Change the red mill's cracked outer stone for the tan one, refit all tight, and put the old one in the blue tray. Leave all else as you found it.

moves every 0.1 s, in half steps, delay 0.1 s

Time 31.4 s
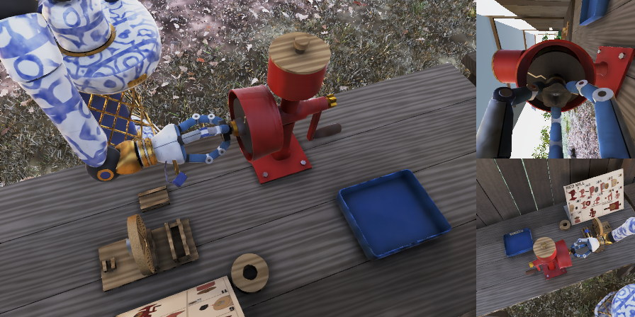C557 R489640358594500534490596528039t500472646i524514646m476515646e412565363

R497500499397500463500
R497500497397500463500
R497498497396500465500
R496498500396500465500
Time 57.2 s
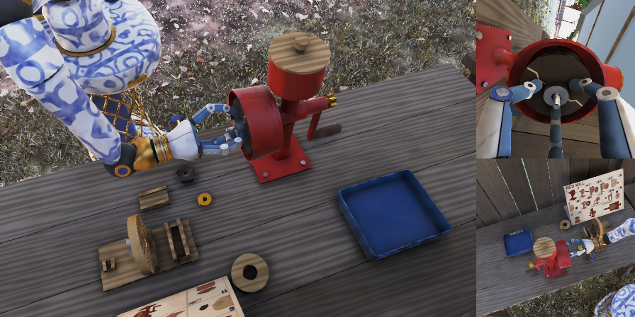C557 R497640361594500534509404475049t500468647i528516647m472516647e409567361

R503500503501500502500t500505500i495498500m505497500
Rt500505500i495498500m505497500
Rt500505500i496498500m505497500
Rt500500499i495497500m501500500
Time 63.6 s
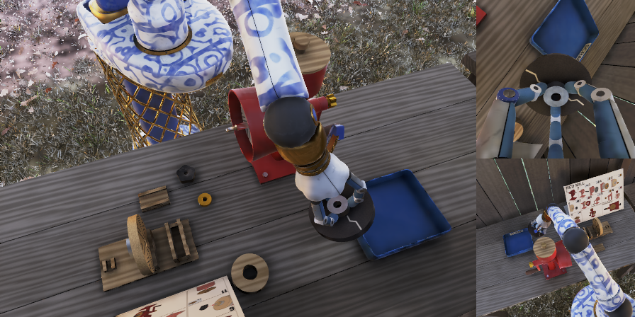C557 R550643317547588490543467416032t500476646i522512646m479512646e492547387

B534539500
B529534500
B525529501
B519522500
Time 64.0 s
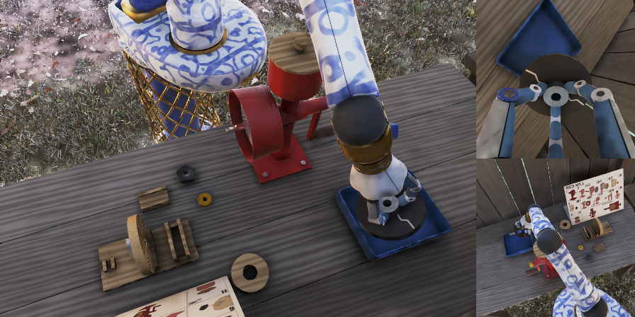C557 R575643317547588490543467416032t500476646i522512646m479512646e519547388

B513515500
B507508500
hold
hold
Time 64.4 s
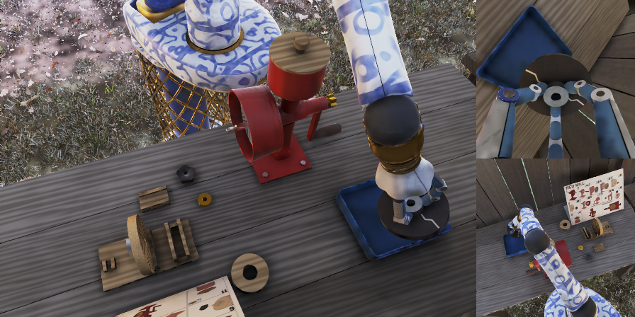C557 R583643317547588490544467416032t500476646i522512646m479512646e524547388

hold
hold
hold
R500504504501500504500
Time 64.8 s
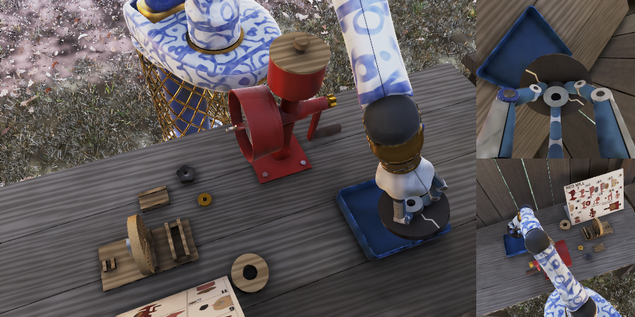C557 R582643317547588490543467416032t500476646i522512646m479512646e524547388

R502512510501500508500
R505524518502500516500
R505532524505500524500
R506544528507500529500
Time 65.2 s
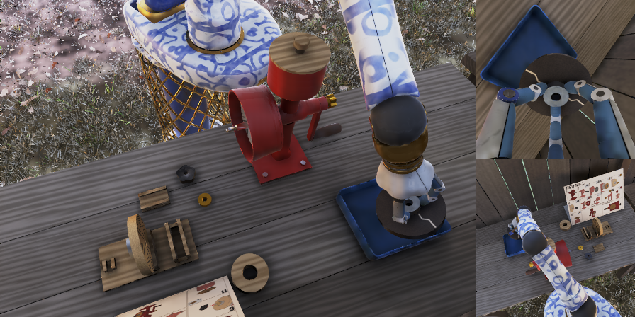C557 R583647320539592492546473416032t500477646i522512646m479512646e530550390

R507552529507500534500
R508556525507500534500
R505556519506500532500
R502556512506500528500
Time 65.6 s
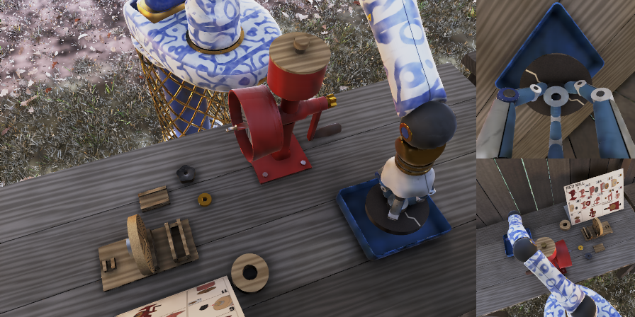C557 R584660326515599497551490415033t500477646i522512646m479512646e542563392

R504552509504500522500
R502542506503500514500
R501532504500500506500i466482477m533478476
R498522501
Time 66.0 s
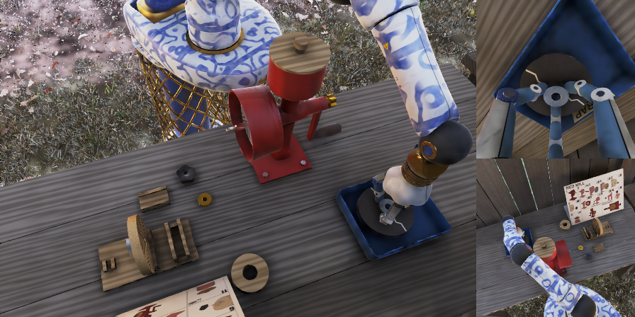C557 R584672328500600500552500414033t500477646i522512646m479512646e546575391

R498514501
R498508501
R500510500
hold
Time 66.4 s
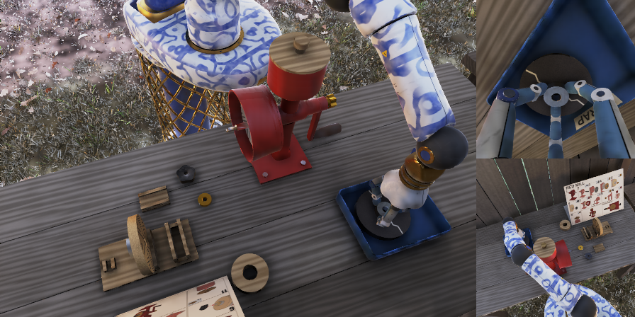C557 R584674328500600499552500415032t500477646i522513646m479512646e546576390

hold
R498510501t500521490i473485485m526482484
R498510501500502500500t500508497i490494496m510493496
Rt500499500i500500501m500500501
Rt500499500i501501500m499501500
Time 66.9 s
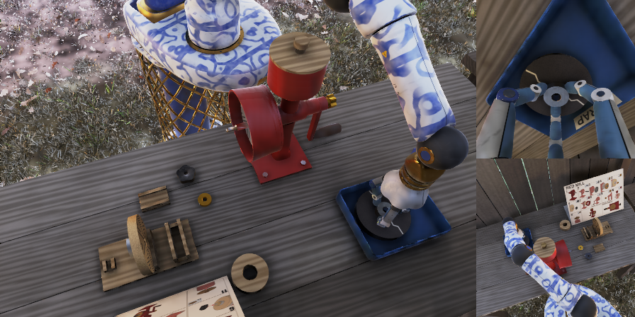C557 R584674327500600499551499414033t500476646i522513646m479512646e546576390

R499506503503502501500t500498500i501501500m498501500
R499498503t500498500i502502500m498501500
R498482501501500497500t500494500i505503500m494503500
R498462501500498494500t500493500i507504500m492504500
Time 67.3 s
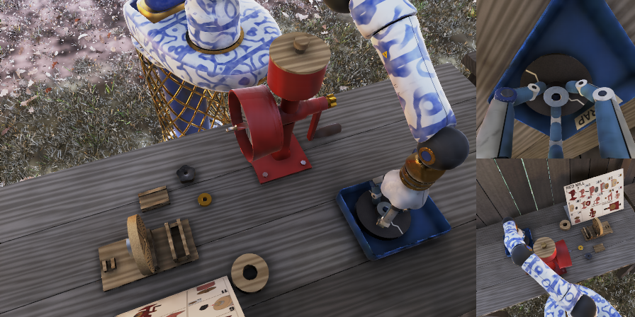C557 R584673328500600500550500414039t500473646i525514646m476514646e546575391

R496444500502498489500i505503500m494503500
R490434497504498481500t500496501e475440501
R480426493505496474500
R473422491505494470500
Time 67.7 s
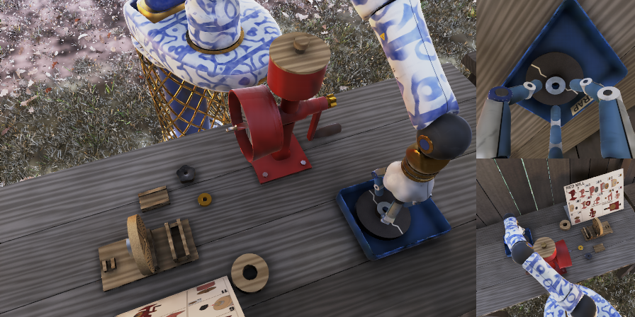C557 R583660327511599502552495415053t500466646i530517646m470517646e540561391

R463422489507492467500
R455424483508492465500
R445430481508494465500
R437434477508494465500
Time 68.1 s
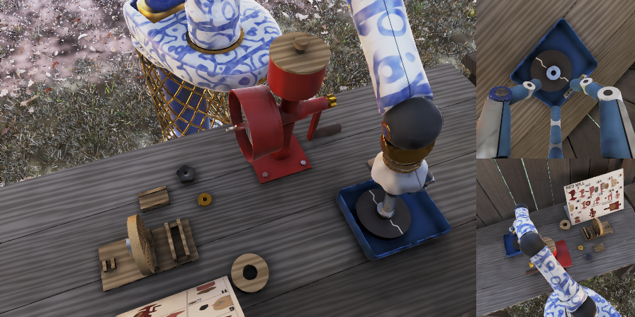C557 R576646325532594506554487417053t500465647i530517646m470517646e528550388

R438442479507494469500
R443452479505494474500
R457470484504496481500
R473482491502498489500
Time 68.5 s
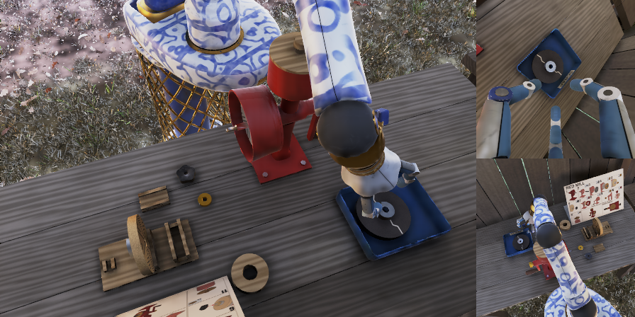C557 R563632320554583512553477418053t500465647i530517646m470517646e510543382

R486492497
hold
hold
hold
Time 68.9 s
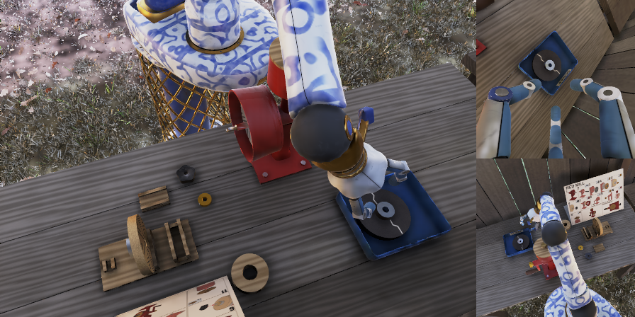C557 R560630319557581513553476419053t500465647i530517646m470517646e508543382

hold
hold
R502504499
hold
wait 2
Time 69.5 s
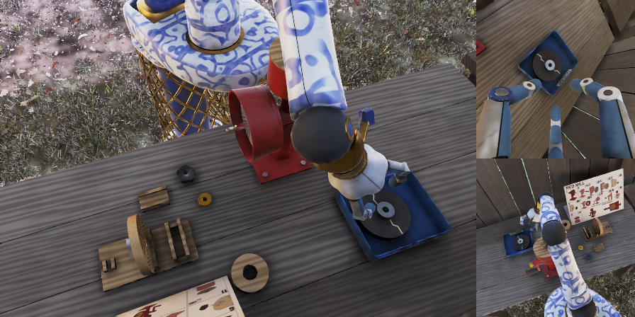C557 R561631319557581513553476419053t500465647i530517646m470517646e509543382

B500499500
B498497500
B495493500
B492488500
B490484500
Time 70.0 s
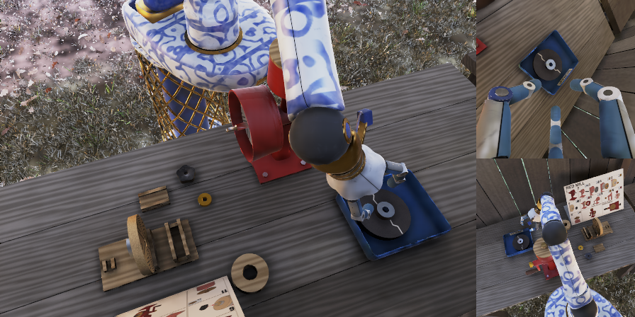C557 R559631319557581513553476419053t500465647i530517646m470517646e507543381

B487481500
B484477500
B482473500
B480470500
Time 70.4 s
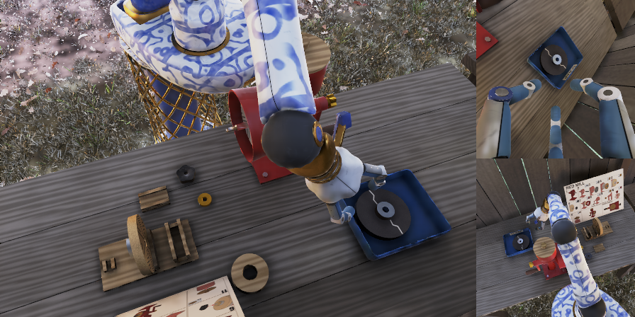C557 R547631317557581513553476419053t500465647i530517646m470517646e493543379

B479467500
B477464500
B475462500
B473460500
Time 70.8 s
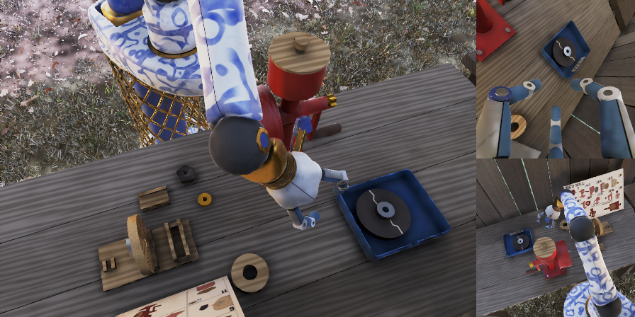C557 R530631314557581513553476419053t500465647i530517646m470517646e475543376

B473459500
B472458500
B472457500
B472457500
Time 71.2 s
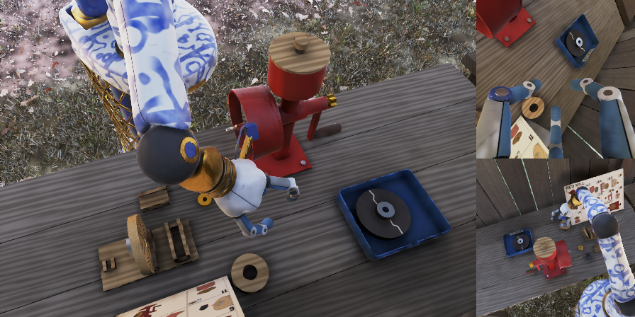C557 R508631311557581513553476419053t500465647i530517646m470517646e454543373

B472457500
B472458500
B473459500
B474461500
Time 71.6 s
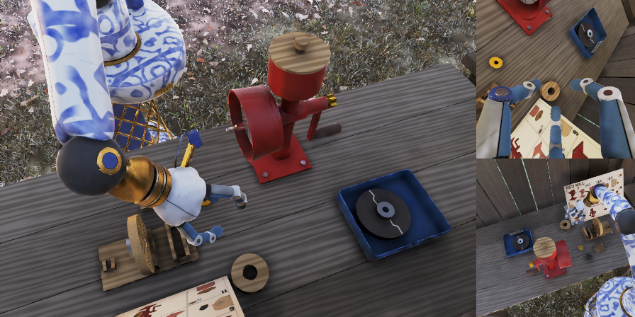C557 R489631308557581513553476419053t500465647i530517646m470517646e437543370

B476463500
B477465500
B479468500
B481471501
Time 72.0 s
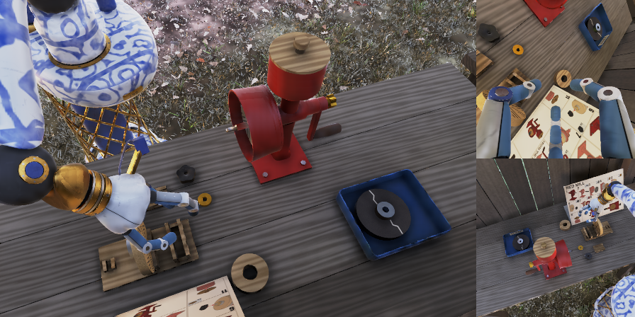C557 R470631305557581513553476419053t500465647i530517646m470517646e418543367

B483474500
B485477500
B488481500
B491486500
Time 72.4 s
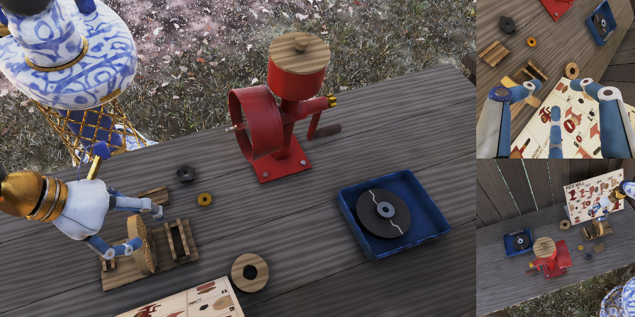C557 R456631303557581513553476419053t500465647i530517646m470517646e404543365

B493490500
B496494500
hold
hold
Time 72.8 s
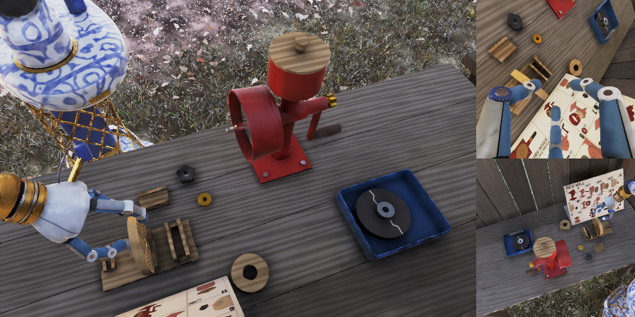C557 R450631302557581513553476419053t500465647i530517646m470517646e398543364

hold
hold
hold
hold
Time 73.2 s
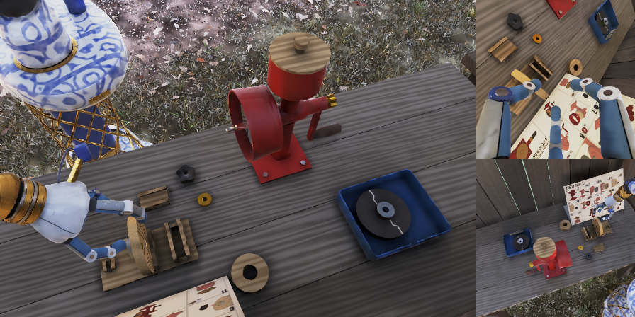C557 R450631302557581513553476419053t500465647i530517646m470517646e398543364

R490498497500500496500t500501499
R479498495501498491500t500506499i494497499m506497499
R464500490503496486500t500501500i499499501m501499501
R452502487505496479500t500506499i493496499m507496499
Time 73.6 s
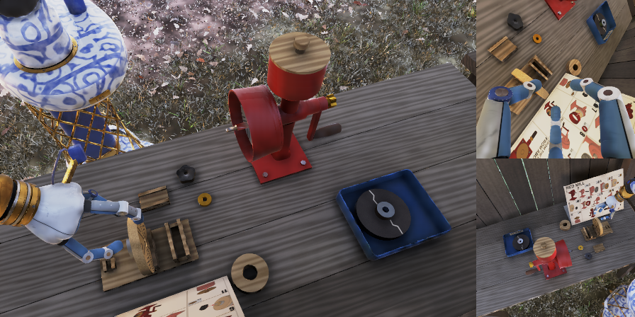C557 R448630301559579514553475419051t500467646i529517646m470517646e396543363

R440506485504496473500t500497501i502501501m498501501
R438512485505494468500
R443520486507494467500
R447530486507494467500t500499500
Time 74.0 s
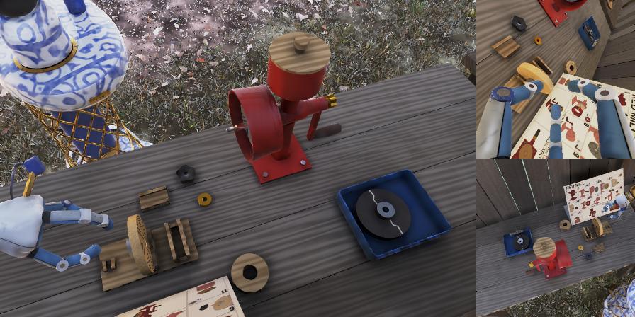C557 R436632298574564519550467420049t500467647i528516647m472516647e382551354

R455538490507494467500
R464544490505494468500
R471552492505494468500
R479560495507494467500
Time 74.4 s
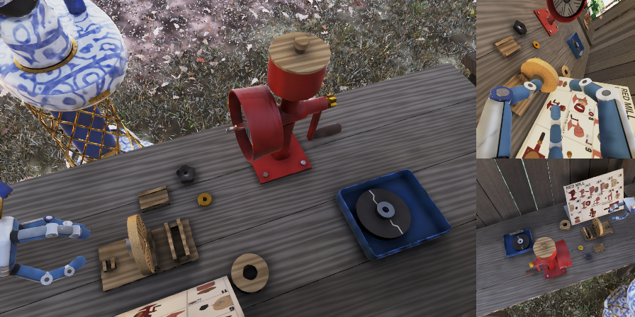C557 R427640296586544526544459420051t500467647i529517647m471517647e372567344

R487570499507496467500
R493576498505496468500
R498572501504496471500
R503566501505496474500
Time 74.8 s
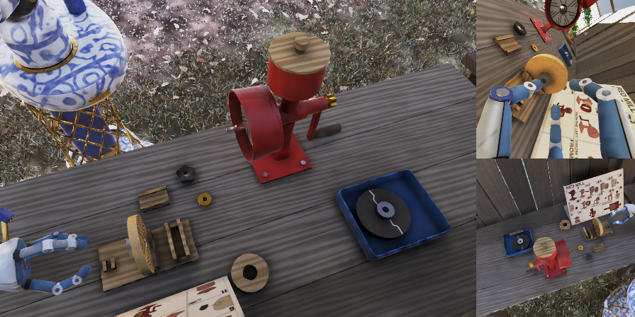C557 R424652295592523530538453420051t500467647i529517647m471517647e367587340

R504548500504498483500
R505532502502498489500
R503514503
hold
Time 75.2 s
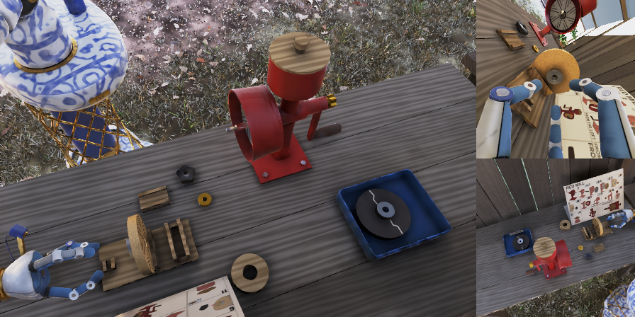C557 R425664296594509534533450420051t500467647i529517647m471517647e366610340

R500500500
hold
hold
R505500502
R515500505
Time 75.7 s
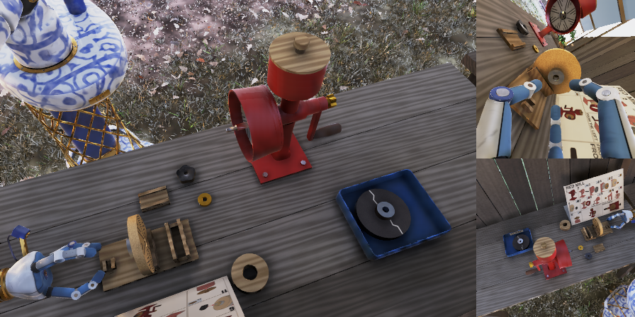C557 R425664296594509533533450420051t500467647i529517647m471517647e366609340

R527500509
R535500512
R540502514
R545502517e527480498
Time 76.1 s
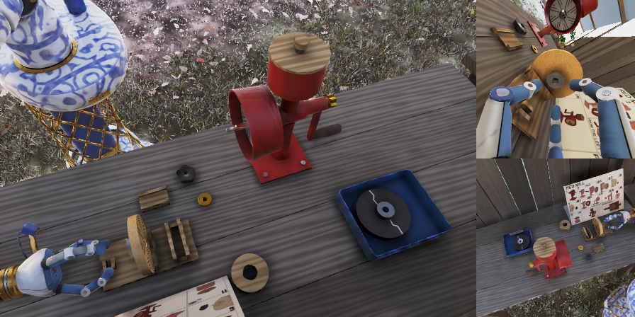C557 R430664297594508533533450420051t500467647i529517647m471517647e368607340

R543502516
R537502513
R527502509
R522500507t500503500i497498500m503498500
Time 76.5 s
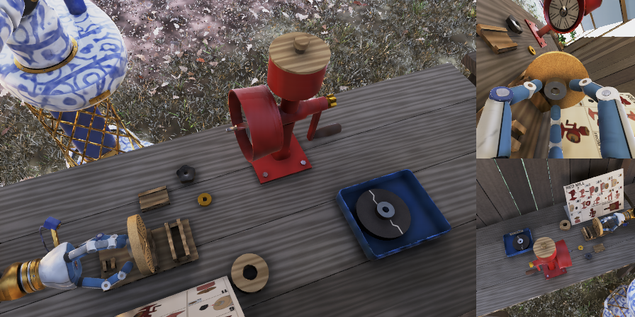C557 R440665301594508533533450420051t500467647i529517647m471517647e373604339

R515500505t500505500i495497500m505497500
R510500503t500505500
R505500502501500502500t500505500i495497500m505497500
Rt500505500i495498500m505497500
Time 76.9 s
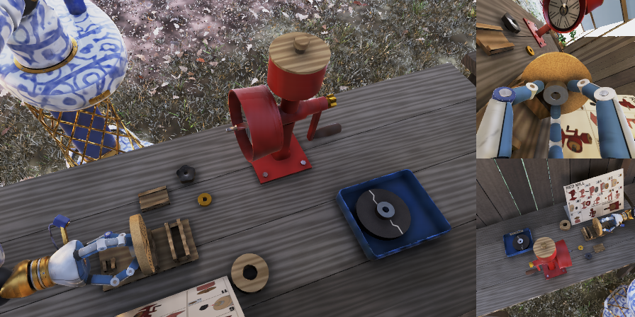C557 R443665302594509533533450420042t500472647i525514647m475514647e375603339

R501500502503500501500t500505500i495498500m505497500
Rt500501500i495497500m505497500
Rt500506498i492496497m508495497
Rt500517492i478488488m521488488
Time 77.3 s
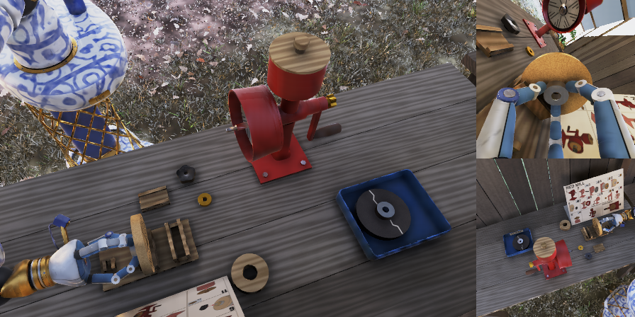C557 R443665302594509533533451419035t500474647i523513647m479512648e374603339

Rt500528485i467482478m532481477
Rt500530484i465480475m535480474
Rt500529484
R500496500m534480475
R500490500
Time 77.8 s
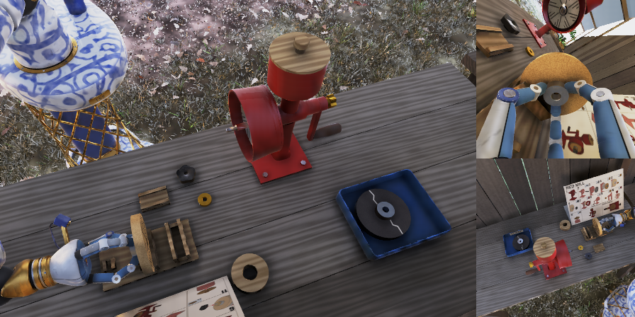C557 R443665302594509534533451419032t500476646i522512646m480512646e375603339

R500478500
R501464502
R501450508i468481477
R505444518501500497500
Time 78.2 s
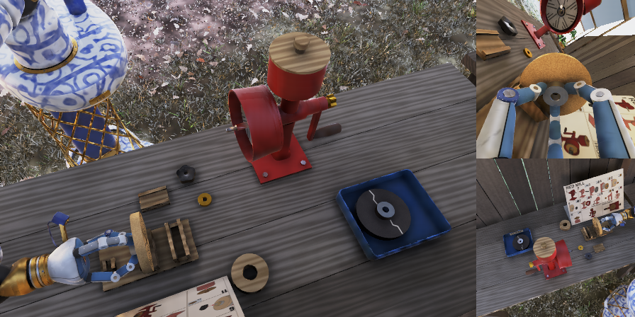C557 R443660302594509533534452419032t500476646i520512646m479511646e374595339

R514440535500500496500
R524440555500500496500
R530450572500500496500e510422513
R534460581502498495500e515434516
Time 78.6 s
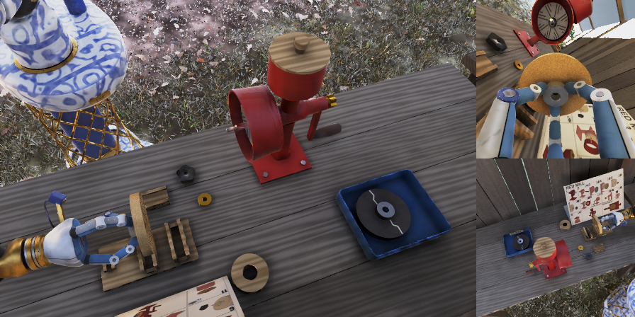C557 R447648311594507532532451419032t500476646i520513646m479511646e374578341

R540470587502498495500
R545478588
R549482586500498496500i468479477m536482475
R552484585500498496500
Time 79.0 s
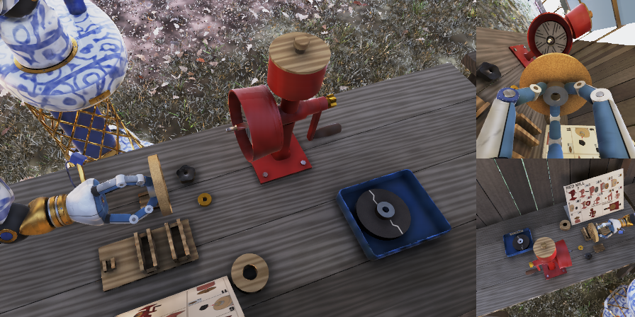C557 R456642330595505532530451418032t500476646i520513646m479511646e378567345

R559488580500498496500
R563490574500498496500
R561492564
R554494550501500497500
